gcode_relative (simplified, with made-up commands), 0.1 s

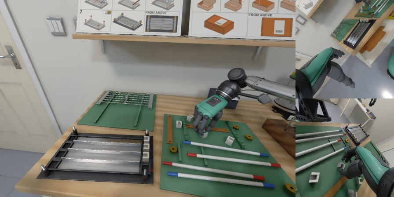R 550 -276 860, -1 1 -100, -29 96 1, 28, tips 15 26 124, 24 68 125, 6 68 125, -10 40 66, -21 39 60. L 304 386 1011, 0 1 -100, -86 50 1, 96, tips 15 12 123, 21 -106 124, 4 -106 125, -13 -107 122, -28 -104 102. Base. Head -6 14. Camera 217 -10 1197, 86 -10 -49, -10 -99 3

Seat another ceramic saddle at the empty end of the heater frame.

T1 G91 G1 X0.1 Y0.3 Z-0.8 A0.0 B0.0 C0.0 S27.7
